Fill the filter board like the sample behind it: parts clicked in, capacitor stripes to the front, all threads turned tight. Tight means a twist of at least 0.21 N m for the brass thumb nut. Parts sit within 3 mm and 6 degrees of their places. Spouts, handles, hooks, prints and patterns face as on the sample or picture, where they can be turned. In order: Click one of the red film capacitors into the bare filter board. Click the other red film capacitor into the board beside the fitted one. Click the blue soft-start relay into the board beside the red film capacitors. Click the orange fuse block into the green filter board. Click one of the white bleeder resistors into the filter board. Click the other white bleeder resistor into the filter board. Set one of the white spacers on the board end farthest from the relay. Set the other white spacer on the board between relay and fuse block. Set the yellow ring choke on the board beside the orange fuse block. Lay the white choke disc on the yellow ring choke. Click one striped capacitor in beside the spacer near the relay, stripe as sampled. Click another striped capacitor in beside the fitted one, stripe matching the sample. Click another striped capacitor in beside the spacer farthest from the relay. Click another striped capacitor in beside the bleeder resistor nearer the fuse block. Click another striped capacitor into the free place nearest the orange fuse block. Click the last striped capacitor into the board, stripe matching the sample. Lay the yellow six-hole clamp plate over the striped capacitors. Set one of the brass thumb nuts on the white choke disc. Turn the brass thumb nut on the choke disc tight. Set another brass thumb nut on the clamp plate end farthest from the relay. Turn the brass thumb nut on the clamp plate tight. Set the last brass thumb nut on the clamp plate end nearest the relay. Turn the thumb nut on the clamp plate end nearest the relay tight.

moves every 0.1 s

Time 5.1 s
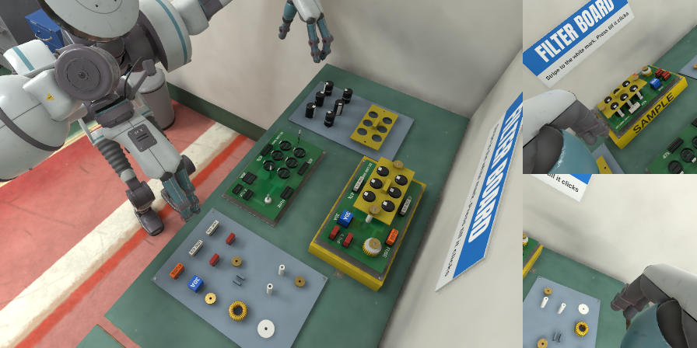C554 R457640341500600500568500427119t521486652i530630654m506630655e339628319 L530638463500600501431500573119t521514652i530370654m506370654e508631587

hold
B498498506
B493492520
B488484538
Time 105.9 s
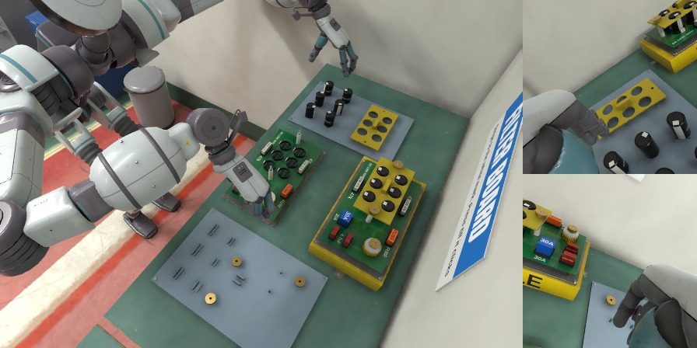C554 R497688358505600502568498427035t523520639i523596640m509554592e382648316 L565686508500600500416500554119t521514652i530370654m506370654e475661609

R479501455499488502500e452503486
R480502457499488502500
R482505462499489502500
R485507468499491501500
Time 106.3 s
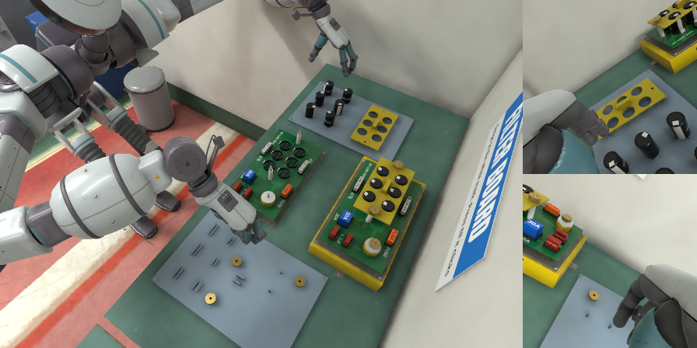C554 R489689340501600501580499440034t523521639i523596640m509554592e363650310 L565686508501600500416500554119t521514652i530370654m506370654e475661609

R489511476499493501500
R493512484499494501500
R496508492
hold
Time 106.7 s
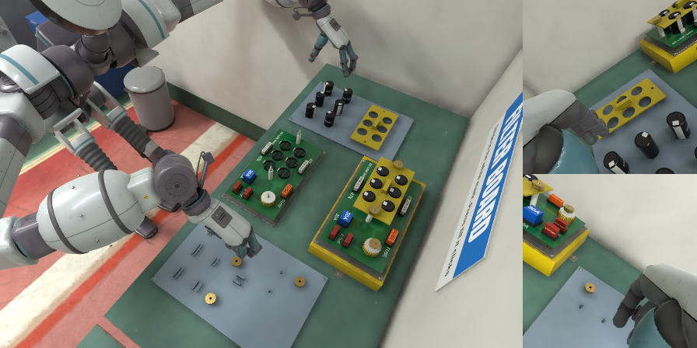C554 R486693334500600500584500446034t523521639i523596640m509554592e356653309 L565686508500600500416500554119t521514652i530370654m506370654e475661609

R500500500
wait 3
Li502500500m501500500
Li503500500m502500500
Li503500500m503500500
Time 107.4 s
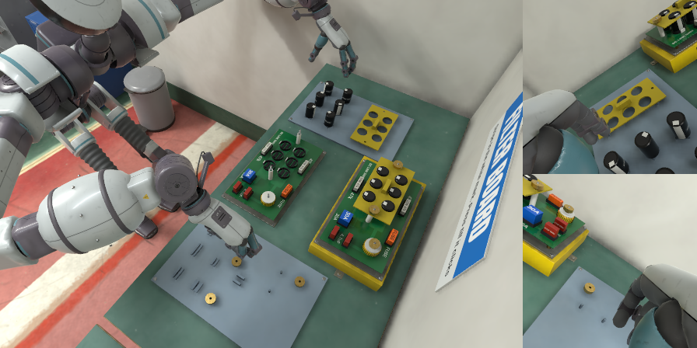C554 R486693334500600500584500445034t523521639i523596640m509554592e356653309 L565686508500600500416500554119t521514652i532371654m507370654e475661609

hold
hold
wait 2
L503498499t500499500i500504501m500502500
L506495498t500495501i500508501m500505500
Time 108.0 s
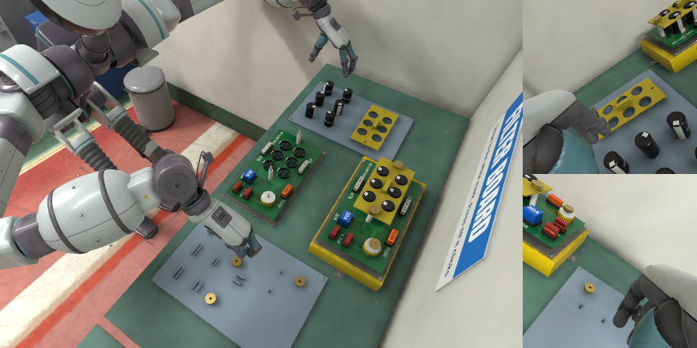C554 R486693334500600500584500445034t523521639i523596640m509554592e356653309 L565686508501600500416500554119t521513652i533372654m509370654e476662609

L509495497t500492501i500510500m500508500
L511497496t500490501i500510500m500510500
L514499495t500490500i501510500m500511500
L516499496t500490500i501510500m500511500
